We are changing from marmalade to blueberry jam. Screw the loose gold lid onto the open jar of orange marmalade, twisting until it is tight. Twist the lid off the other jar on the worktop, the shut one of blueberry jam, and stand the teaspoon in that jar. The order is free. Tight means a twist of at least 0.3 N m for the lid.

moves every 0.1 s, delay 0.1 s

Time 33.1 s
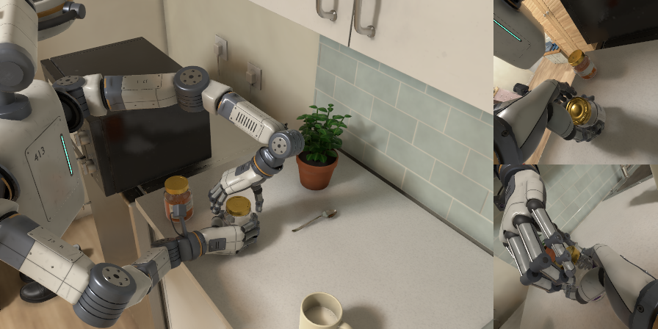C537 R494702468531521593595500468048t517516623i520579624m504579625r488583621l473588609e439662377 L492690464499600499598501482081t515501624i521405625m504405625r488405622l473404607e467629495

hold
Rt500541487r500492500
hold
Lt500495500i500506500m500505500r500505500l500504502
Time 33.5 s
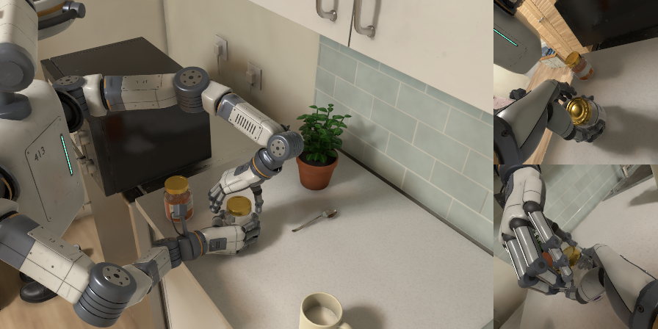C537 R494702468531521593595500468048t517516623i520579624m504579625r487583621l473588609e439662377 L492690464499600499597501478081t515501624i521405625m504405625r488405622l473404607e467629494

hold
Lt500495500i500506500m500505500
Lt500495500i500506500m500505500r500505500l500504501
Lt500495500i500506500m500505500r500505500l500507501
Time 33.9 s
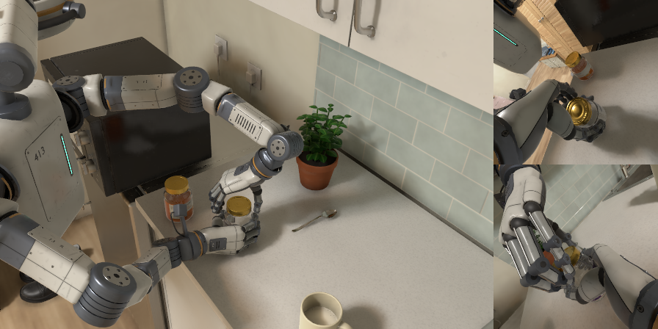C537 R494702468531521593595500468048t517516623i520579624m504579625r487583622l472588609e439662377 L492690464499600499598501478072t515497624i521411625m504410625r488410622l473408608e467629494

Lt500495500i500506500m500505500r500505500l500507501
Rt499541488m501483495r501492499 Lt500496500i500506500m500505500r500505500l500505500
Lt500496500i500505500m500505500r500505500l500505500
Lt500501500i499500500m500505500r500505500l500504500
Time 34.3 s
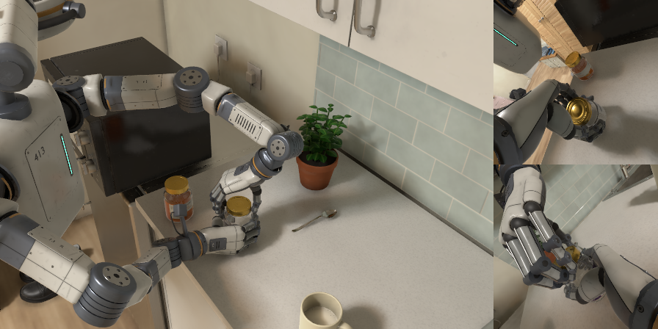C537 R494702468531521593595500468048t516516623i520579624m504579625r487583622l472588609e439662377 L492690464499600499598501478059t515491624i521418625m504416625r488416622l473416609e467629494

Lt500501500m500505500r500505500l500505500
Lm500505500r500505500l500504500
Lt501483499i500509500m500504499l500502500
Lt502465494i500518498m500508498
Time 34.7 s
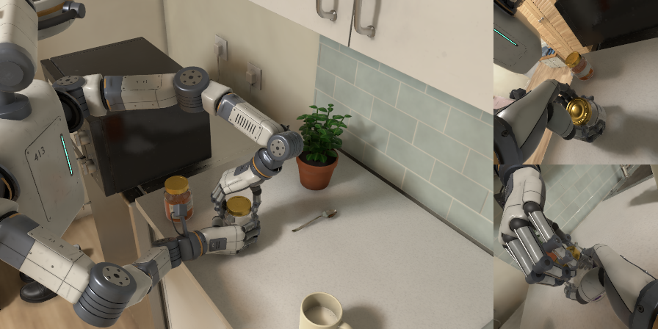C537 R494702468531521593595500468048t516516623i520579624m504579625r487583622l472588609e439662377 L492690464499600499598501478058t515492624i521418625m504420626r488421622l473421609e467629495

Lt504453486i500525495m500512496
Lt504456487m500514496
L500499500t504455486i499528494m500517496r500503500l500503500
Lt504456486
